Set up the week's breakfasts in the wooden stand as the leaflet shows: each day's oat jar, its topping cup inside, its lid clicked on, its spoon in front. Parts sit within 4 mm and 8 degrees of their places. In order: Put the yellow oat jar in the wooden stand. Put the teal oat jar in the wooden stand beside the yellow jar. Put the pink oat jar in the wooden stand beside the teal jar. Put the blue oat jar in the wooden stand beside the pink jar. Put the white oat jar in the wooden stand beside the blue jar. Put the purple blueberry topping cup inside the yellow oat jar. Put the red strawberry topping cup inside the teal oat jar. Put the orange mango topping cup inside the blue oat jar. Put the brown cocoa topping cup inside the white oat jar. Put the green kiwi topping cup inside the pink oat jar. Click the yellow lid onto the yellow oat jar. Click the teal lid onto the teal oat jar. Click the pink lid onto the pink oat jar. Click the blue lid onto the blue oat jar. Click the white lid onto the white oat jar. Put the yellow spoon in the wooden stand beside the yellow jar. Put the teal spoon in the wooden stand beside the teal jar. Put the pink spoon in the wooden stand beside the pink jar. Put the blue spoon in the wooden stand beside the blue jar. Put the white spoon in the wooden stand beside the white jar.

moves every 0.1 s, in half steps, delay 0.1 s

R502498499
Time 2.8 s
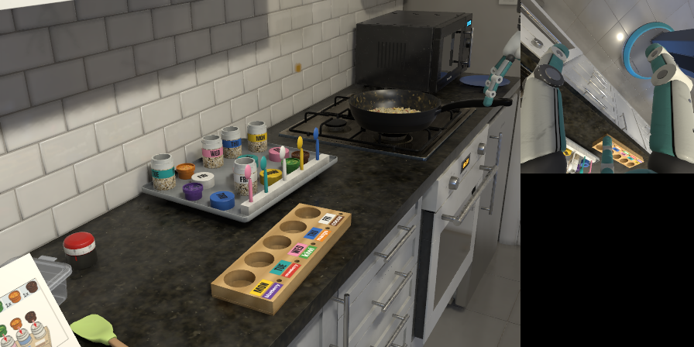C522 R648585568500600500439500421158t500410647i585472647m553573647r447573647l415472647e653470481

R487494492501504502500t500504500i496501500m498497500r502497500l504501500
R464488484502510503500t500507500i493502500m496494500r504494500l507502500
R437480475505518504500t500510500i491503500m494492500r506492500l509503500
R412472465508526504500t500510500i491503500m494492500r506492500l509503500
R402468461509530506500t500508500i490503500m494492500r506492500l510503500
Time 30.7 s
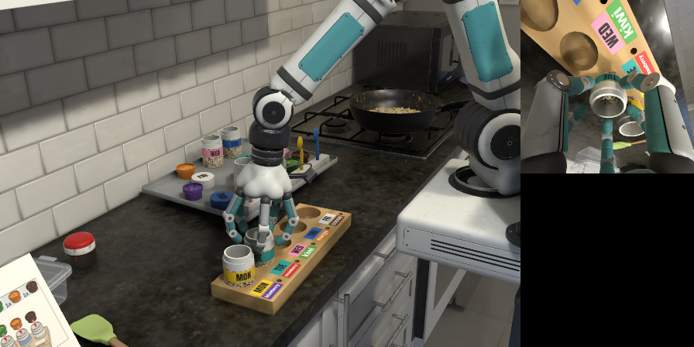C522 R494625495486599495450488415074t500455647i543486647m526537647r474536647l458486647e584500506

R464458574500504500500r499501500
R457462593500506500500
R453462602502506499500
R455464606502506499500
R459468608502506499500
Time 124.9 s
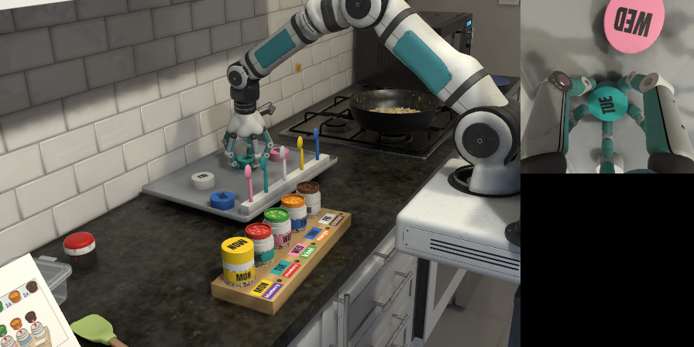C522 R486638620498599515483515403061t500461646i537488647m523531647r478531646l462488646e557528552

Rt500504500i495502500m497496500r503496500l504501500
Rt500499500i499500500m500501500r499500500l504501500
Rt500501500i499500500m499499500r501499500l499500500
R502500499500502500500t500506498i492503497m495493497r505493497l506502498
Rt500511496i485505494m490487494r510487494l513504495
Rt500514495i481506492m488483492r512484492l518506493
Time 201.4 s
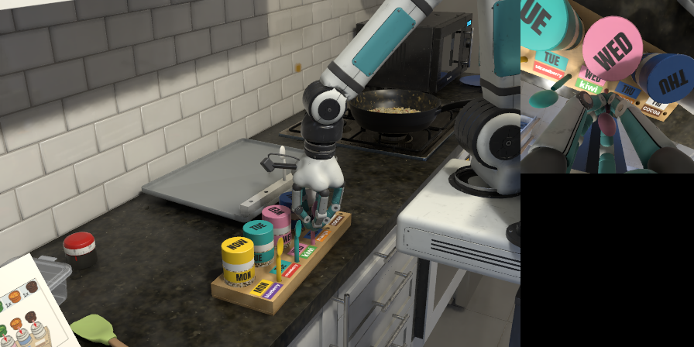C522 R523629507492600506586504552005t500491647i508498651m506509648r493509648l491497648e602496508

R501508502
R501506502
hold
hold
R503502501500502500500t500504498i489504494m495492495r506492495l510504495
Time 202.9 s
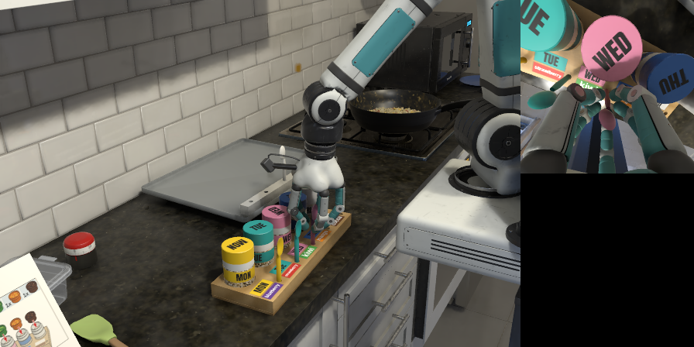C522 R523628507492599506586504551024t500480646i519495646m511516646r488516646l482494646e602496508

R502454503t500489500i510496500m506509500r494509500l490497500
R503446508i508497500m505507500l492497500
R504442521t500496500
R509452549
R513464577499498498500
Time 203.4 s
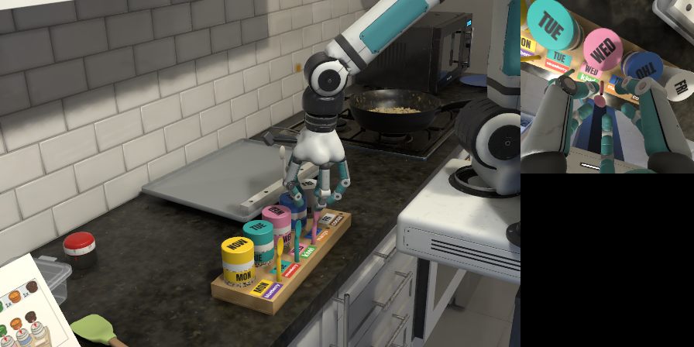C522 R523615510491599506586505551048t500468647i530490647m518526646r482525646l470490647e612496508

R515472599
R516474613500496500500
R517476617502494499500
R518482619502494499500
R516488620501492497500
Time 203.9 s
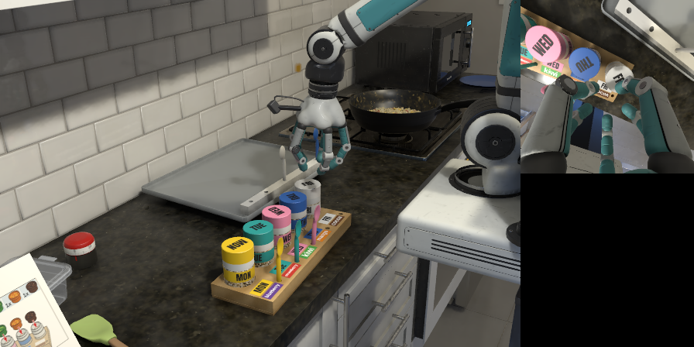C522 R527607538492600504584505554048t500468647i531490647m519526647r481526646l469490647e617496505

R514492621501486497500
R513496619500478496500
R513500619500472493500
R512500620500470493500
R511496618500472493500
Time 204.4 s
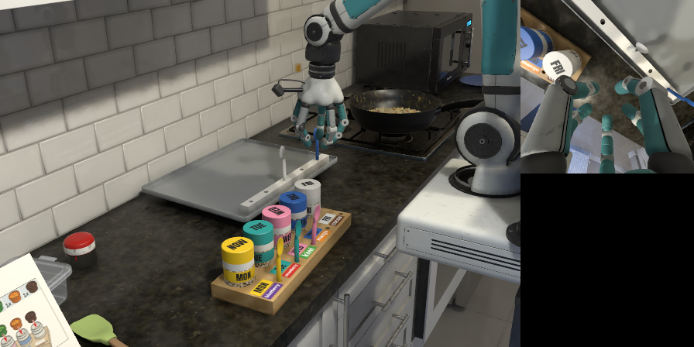C522 R531606571495600501572503569048t500468647i531490647m519526647r481526646l469490647e605496511

R511496618501476494500
R511498618501480497500
R511500616501484497500
R509500605502488496500
R508502580501492497500
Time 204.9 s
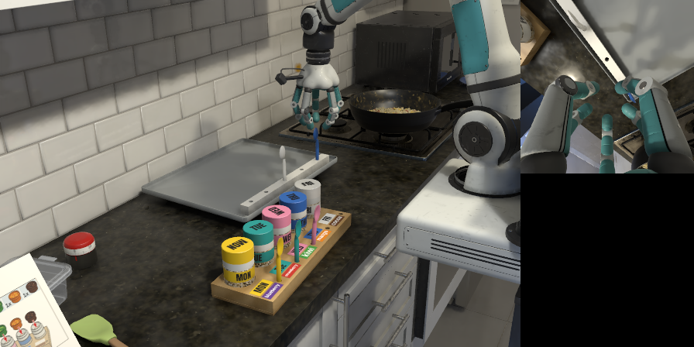C522 R533605603499600499558501582048t500468647i531490647m519526647r481526646l469490647e592500528

R506502555502496499500
R504500528
hold
hold
hold
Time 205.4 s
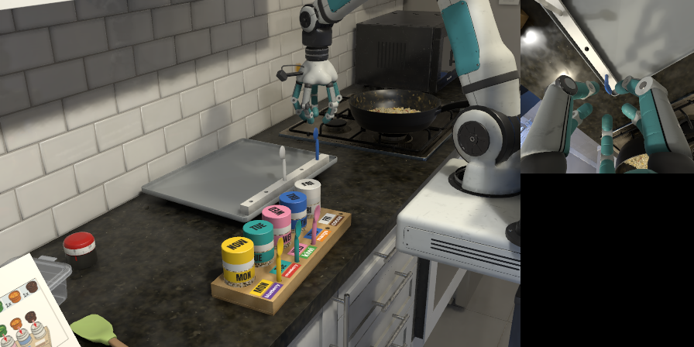C522 R534606613500600500556500583048t500468647i531490647m519526647r481526646l469490647e589503537

hold
hold
R503510498t500503500i497501500m498497500r502498500l503501500
R505520497t500505500i495502500m497496500r503496500l505502500
R503522498t500505500
R502522499t500505500i495502500m497496500r503496500l505502500
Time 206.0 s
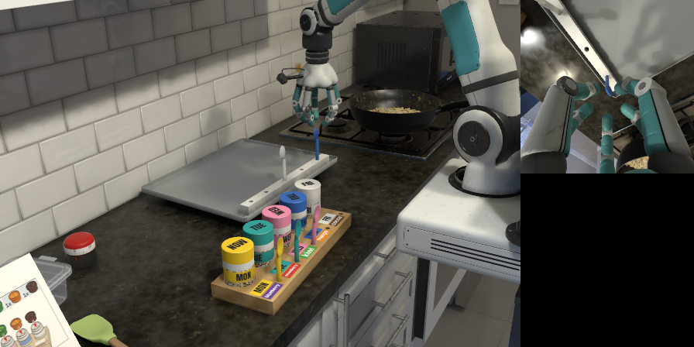C522 R534609613500600500556500583042t500472647i528491647m517524647r483523646l472491647e588504537

R502536499t500505500i495502500m497496500r503496500l505502500
R502548499t500505500i495501500m497496500r503496500l505502500
R503548501t500505500i495501500m497496500r503496500l505502500
R503540501t500505500i495502500m497496500r503496500l505501500
R503530498t500505500i495502500m497496500r503496500l505501500
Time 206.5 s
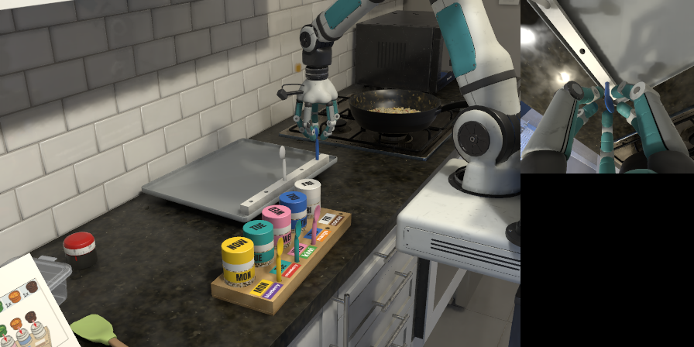C522 R534619613500600500556500583029t500478647i521493647m513519647r487519647l479493647e586506541

R503520498t500505500i494502500m497495500r503496500l506501500
R502512499t500505500i494502500m497495500r503496500l506502500
R502510499t500505500i494502500m497495500r503496500l506502500
R502508499t500505500i494502500m497495500r503495500l506502500
R502504499t500505500i494502500m496495500r503495500l506502500
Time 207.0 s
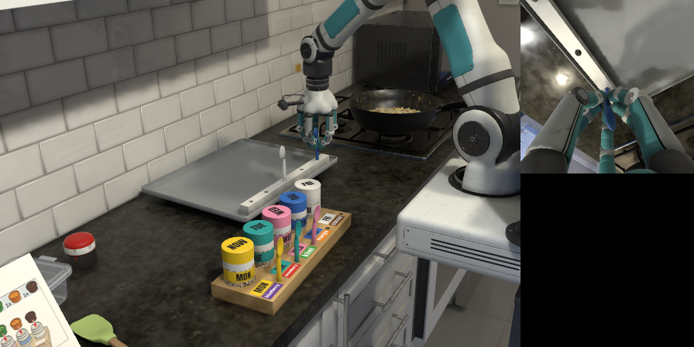C522 R534625613500600500556500583014t500486647i514496647m509512647r491513647l486495647e584507543

R502502499t500505500i493502500m496495500r503495500l507502499
Rt500506499i492502501m495494500r504495499l508503501
Rt500503498i494502497m497495497r503496497l506502497
Rt500506496i489503492m494492493r506493494l510504492
R502502499500498500500t500509494i484504487m491488489r508489491l515505487
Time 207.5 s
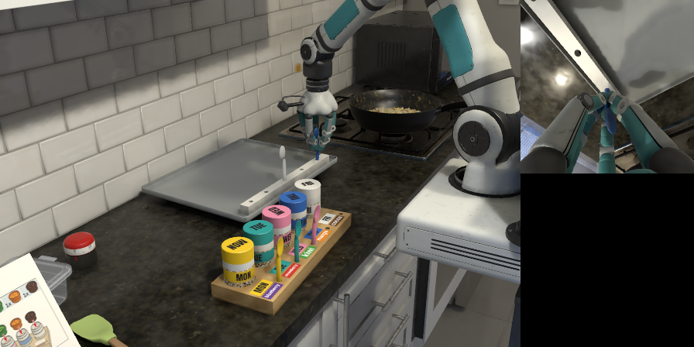C522 R534625613500600500556500583006t500490648i510497651m507509649r493509648l490497651e584507543

hold
Ri485505490
R503498501m492489492
R503496501
R502492499
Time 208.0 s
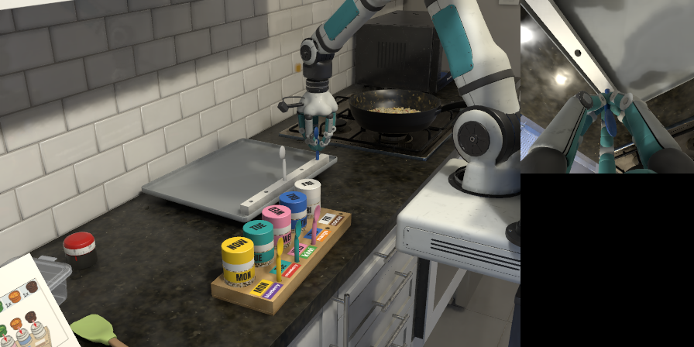C522 R534626613500600500555500584004t500491647i509497648m506508647r493508647l491497648e584507543

R502476499
R502460496500496500500
R507458477500482500500
R510464451500466500500
R513472423500442500500
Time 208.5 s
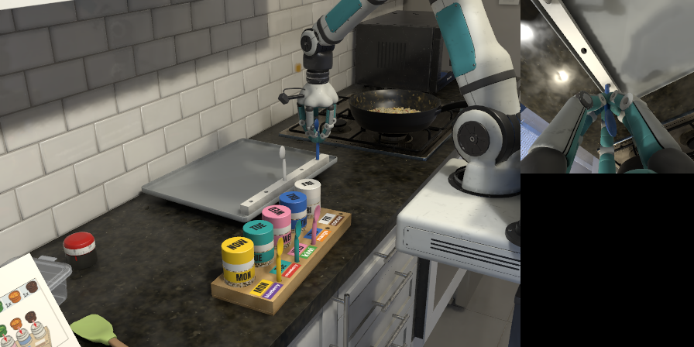C522 R535619611500600500550500587004t500491647i509497648m506508647r493508647l491497648e586505539

R514476402500420500500
R515482396499408498500
R512486398499404498500
R509490405497402499500
R505492410497402499500
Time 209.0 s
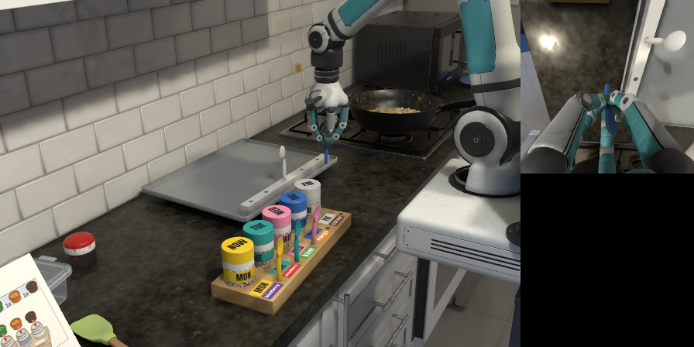C522 R538613586500600501478499598004t500491647i509497648m506508647r493508647l491497648e597498521

R502496414498402501500
R500500417498402501500
R499504420499404498500
R496506422499404498500
R493510422497402499500i485505490l514506490
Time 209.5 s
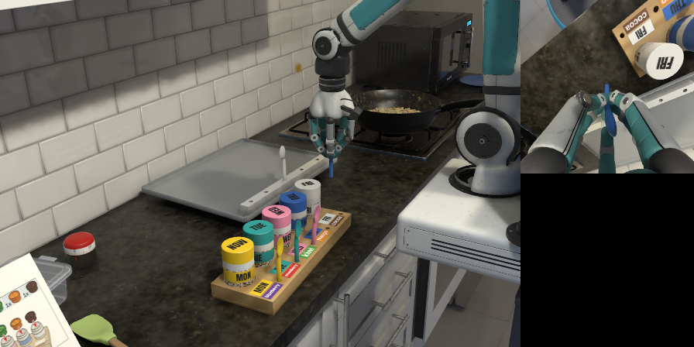C522 R538613560500600501405500532004t500491647i509497648m506508647r493508647l491497648e608496508

R492512420498402501500
R488516418498404501500
R487520416498404501500
R486526414497406499500
R486528417498414501500
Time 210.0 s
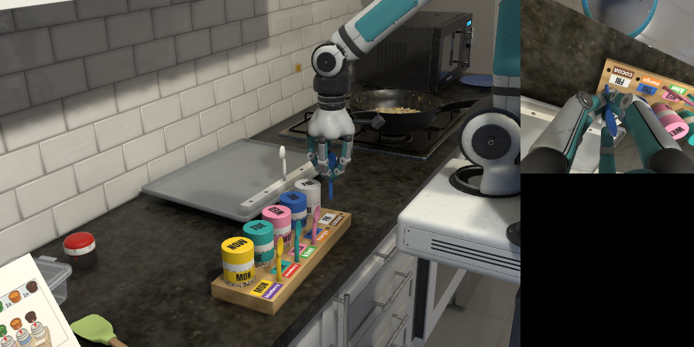C522 R535617539500600501413500451004t500491646i509497648m506508647r493508647l491497647e612496507

R488524432498432501500
R492516453498452501500
R495508477498476501500
R499502494498492501500
hold
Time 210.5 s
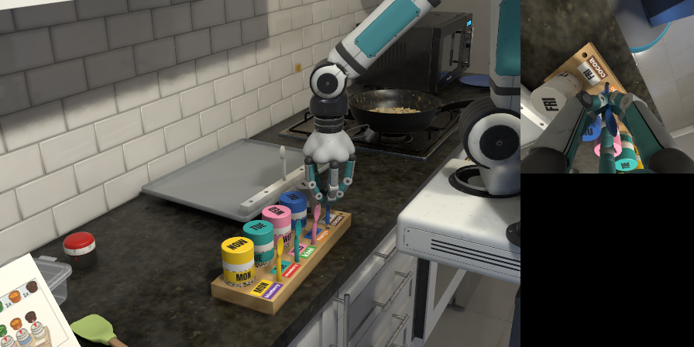C522 R532623523500600501453500412004t500491646i509497648m506508647r493509647l491497647e610496508

hold
hold
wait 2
R502500503
hold
hold
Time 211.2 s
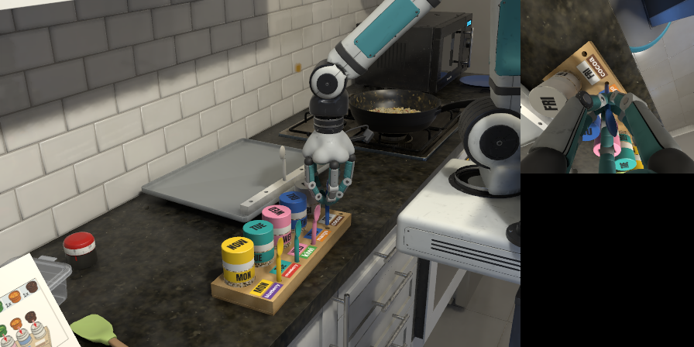C522 R532623523500600500453500412004t500491646i509497648m506508647r493509647l491497647e610496508

hold
R501500502499498498500
R499504503499494498500
R499510503498494497500
R501510502497496499500
R501508502
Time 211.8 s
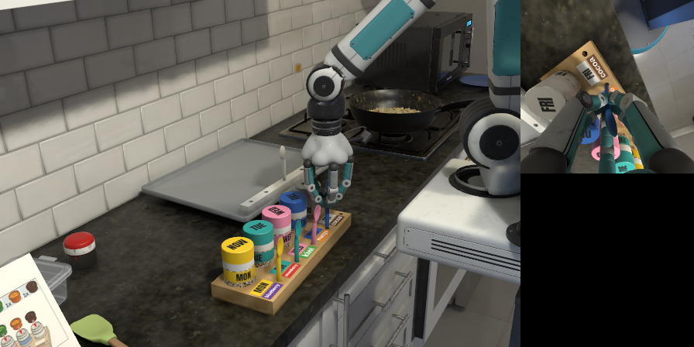C522 R531625523502600499456500410004t500491646i509497648m506508647r493509647l491497647e607496508

R504508502
R504510502m492490492r507491493l514507491
R503510501
R501510502
R501510502
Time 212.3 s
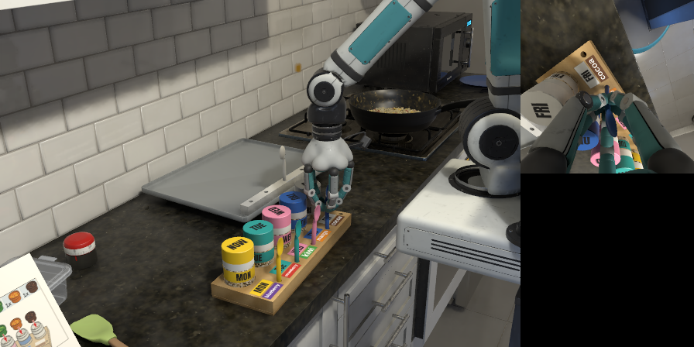C522 R532627523501600498457499410005t500491646i509498648m506509647r493509646l490497647e605496509

R501510502
R503510501
R503510501
R503510501
R501508502
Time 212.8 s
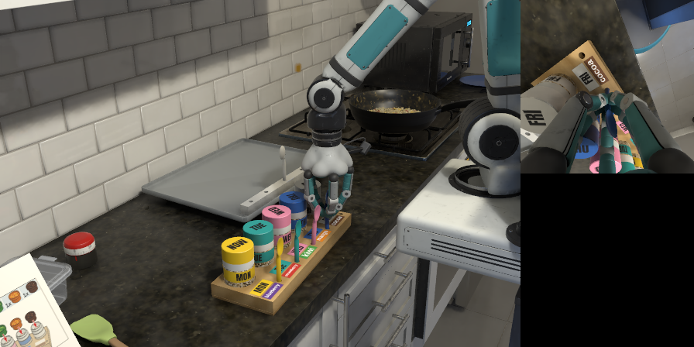C522 R532631523501600498457499410005t500491646i509498648m506509647r493509646l490497647e602496509

R501504502
Ri484504489m492490493r507491494l514506491
hold
hold
R501498502
hold
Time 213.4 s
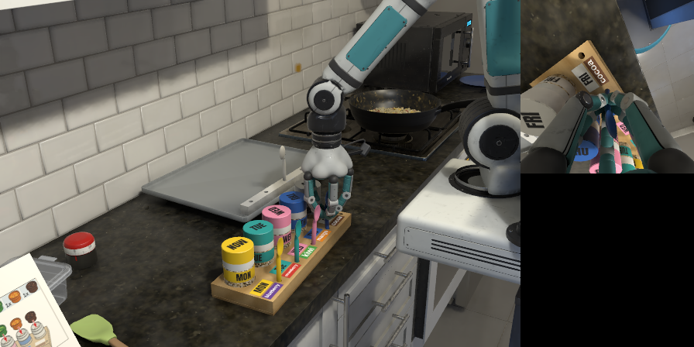C522 R532631523501600498457499410005t500491646i509497647m506509647r493509646l490497647e601496510

hold
hold
R503500501t500505497i490502494m495494496r505494496l509504495
R503502501t500501499i498500499m499499499r501499499l502501499
Rt500499500i501500500m500501500r500501500l499500500
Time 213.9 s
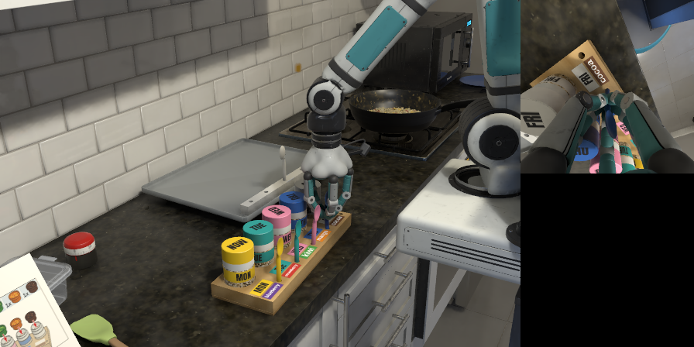C522 R531631523501600498457499410006t500491646i509497647m506509647r493510647l490497648e601496510

Rt500499500i501500500l499500500
Rt500498500i501500500m500501500r499501500l499500500
Ri502500500m501501500l499500500
R503496501t500495499i505499499m503503499r497503499l496499499
R503490501t500492500i508498499m505505499r496506500l492497499
R501482502t500490500i510497499m506507499r494508500l490497499
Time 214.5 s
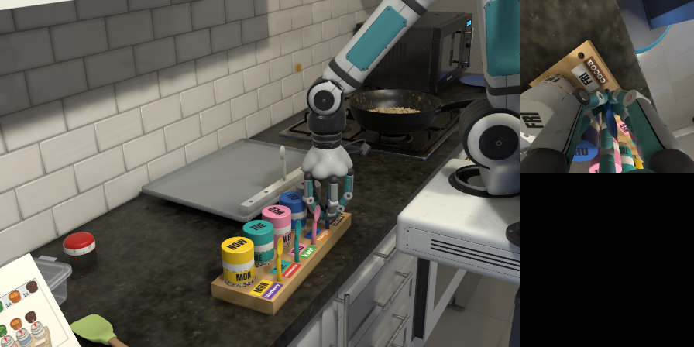C522 R532631523501600498457499410013t500487646i513497647m508512647r491512646l487496647e601496509

R501474502t500490501i510496500m506509500r494509500l490496500
R503464501t500489500i510496500m507509500r493509500l490496500
R502456503t500490500i510496500m506509500r493509500l490496500
R501446506t500493500r496506500
R499440513501502497500r498502500
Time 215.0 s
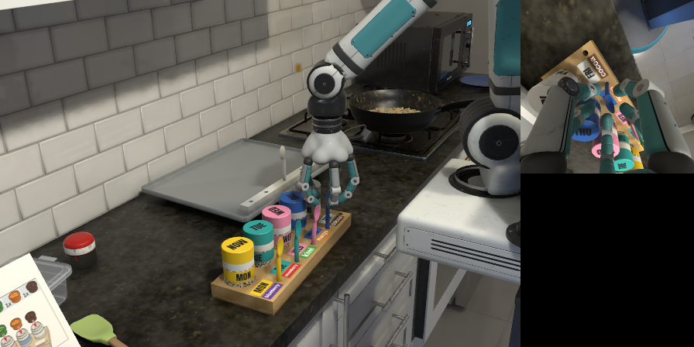C522 R531622524501600498457499410044t500470646i527491646m517524646r482525646l472491646e608496508

R490450537501508497500
R481466564500514500500
R472472586500520500500
R467474601500526500500
R464476608501532502500
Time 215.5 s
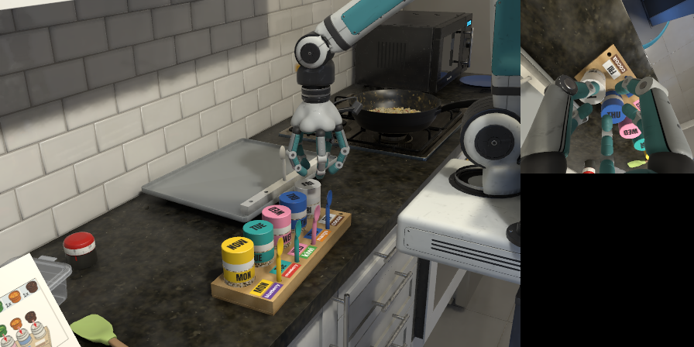C522 R526610539501600498446499416048t500468646i530490646m519526646r481526646l469490647e609496508

R463480606503536501500
R462484602503544501500
R465488598503550501500
R468492588503552501500
R472496576503548501500
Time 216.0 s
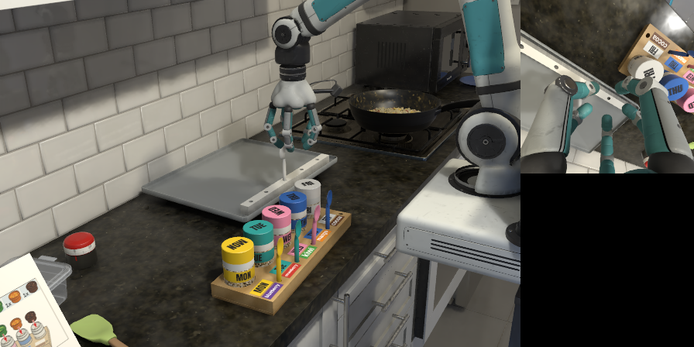C522 R516606567500600499417499444048t500468646i530490646m519526646r481526646l469490647e594498517

R477496562503536501500
R484496546503520501500
R492496524503508501500
hold
hold
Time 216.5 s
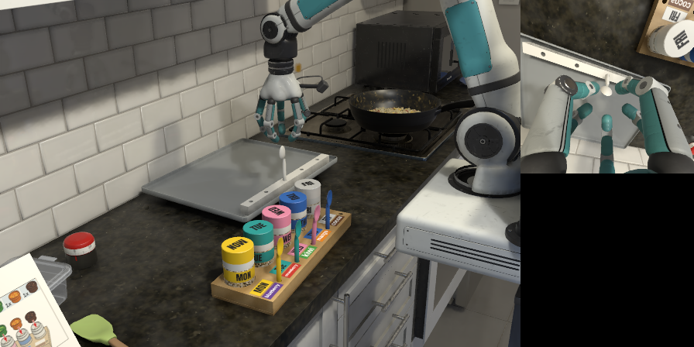C522 R510606580500600500406500465048t500468646i530490646m519526646r481526646l469490647e586501525

hold
hold
hold
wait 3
R504510500t500503500i497501500m499498500r502498500l503501500
R504520500t500504500i496501500m498497500r503497500l505502500
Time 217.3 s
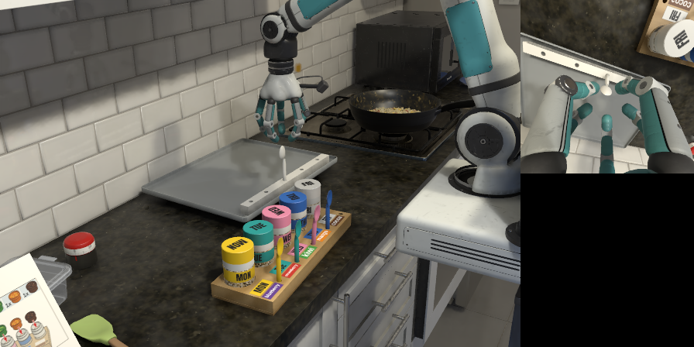C522 R510606579500600500406500465048t500468646i530490646m519526646r481526646l469490647e586501525

R503524501t500504500
R503524501t500504500i496501500m498497500r503497500l505502500
R503536501t500504500i496501500m498497500r502497500l505502500
R504548500t500504500i496501500r502497500l505502500
R503548501t500504500i496501500m498497500r502497500l505502499
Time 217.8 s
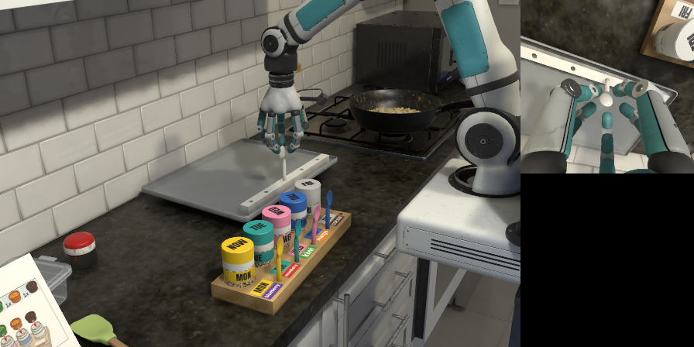C522 R510615579500600500406500465037t500475646i525492646m516522646r484521646l477492647e583502527

R503540501t500504500i496501500m498497500r503497500l505502499
R503528498t500504500i496502500m498497500r503497500l505501500
R503520498t500504500i496502500m498497500r503496500
R503514501t500504500i496502500m498497500r502496500l504501500
R501510502t500504500i495501500m498497500r502496500l505502500
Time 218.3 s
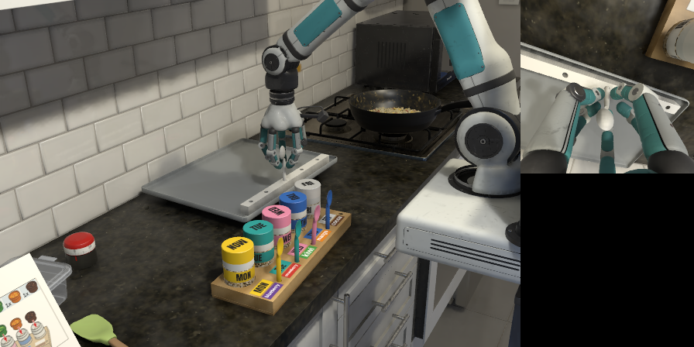C522 R511624579500600500406500465025t500481646i519494647m513518646r488517646l483494647e579504529

R503506501t500504500i495501500m498497500r503496500
Rt500504500i495501500m498497500r503496500l505502500
R503502501t500505500i495502500m498497500r503496500l505502500
Rt500505500i495502500m498496500r503496500l505502500
Rt500505500i495502500m498496500r503496500l506502500
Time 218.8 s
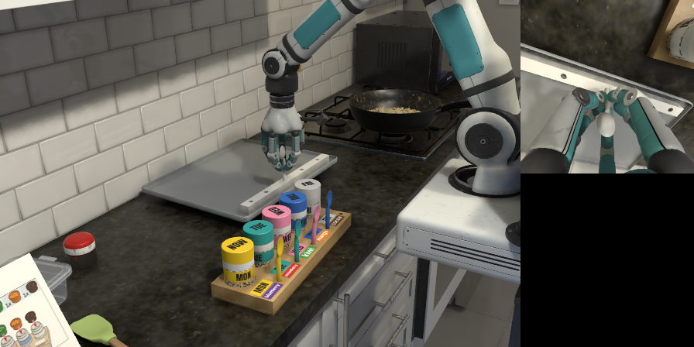C522 R511626579500600500406500465014t500488647i513496647m510514646r492511647l489497647e578504530

R502498499498502501500t500505500i494502500m497496501r503495500l508502502
Rt500506499i499500499m497496500r503494499l502500499
R503500501t500501500m496495500r501498499
Rt500500499
R503500501500502500500t500506497i491502496m496495496r505492495l512503496
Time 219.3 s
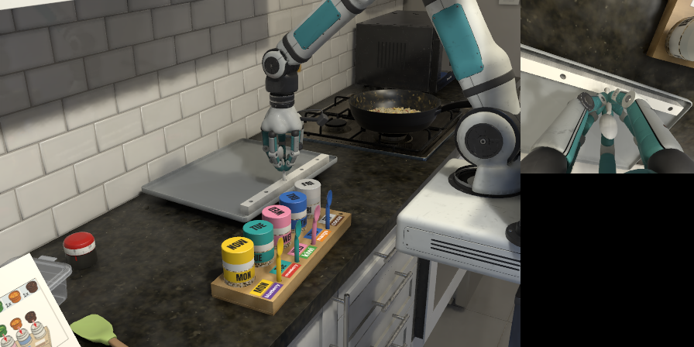C522 R510625579500600500406500466007t500490648i512497648m507510648r493510648l489497649e578504530

R504498500t500510495i486504493m494492493r508489493l517505494
R504492500i487504494
R503474501
R505456497500504500500t500508496m494491494
R519454481500522500500i488504493r507489493
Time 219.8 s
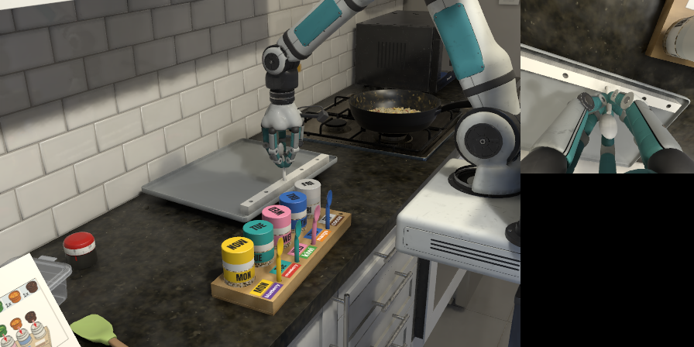C522 R511622579500600500406500467005t500492647i510497648m508510647r494509648l492499650e579504530

R533460463500544500500
R545470448500570500500m493491494r507488493l516503492
R553478441500590500500t500509495i487505493m492490493r508488492l517503491
R551484442498596501500t500510494i486505492m492489492r509487491l519503490
R545490448497596499500l520504489
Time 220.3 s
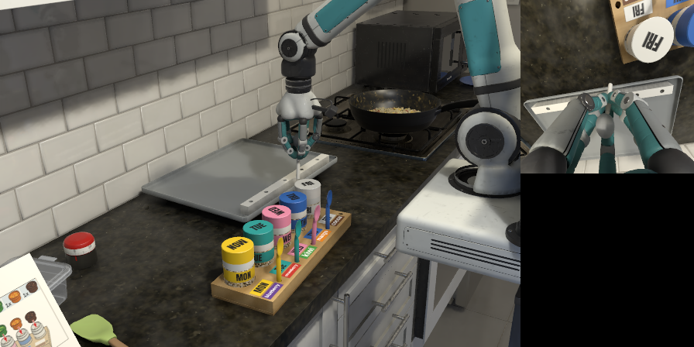C522 R521613567500600501403499526005t500491648i510497648m507510647r495509648l492499651e592498519

R539496452497596499500i485505491m491489492r509486490
R533500455499596498500
R531504459499598498500
R529508463500598500500
R528510466498596501500i486506491m492489492r509487491l521503488
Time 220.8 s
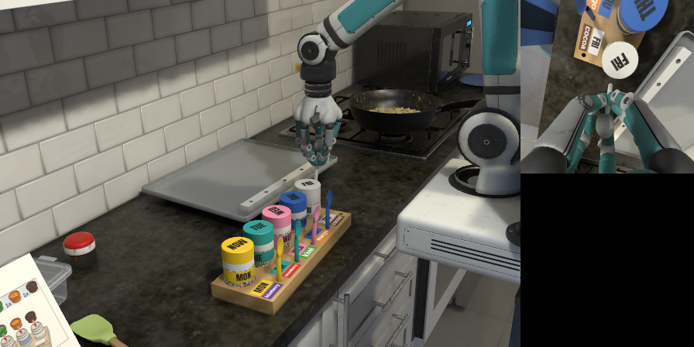C522 R530614554500600500463500593005t500491647i510497648m507510647r495509648l492499651e603496511

R525514468498596501500
R523516469499596498500
R521518470499596498500
R521520470500596500500
R524522471500594500500
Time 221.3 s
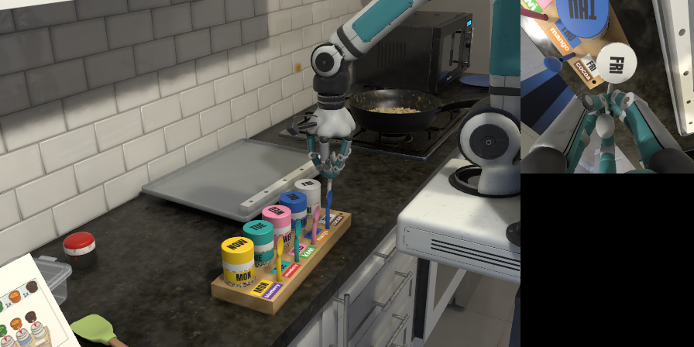C522 R537618545500600500551500586005t500492647i510497648m508509647r495509648l492499650e609496508

R522520475498582501500i486506492l521503488
R518516479498564501500
R510510486500540500500
R506504494500516500500
hold
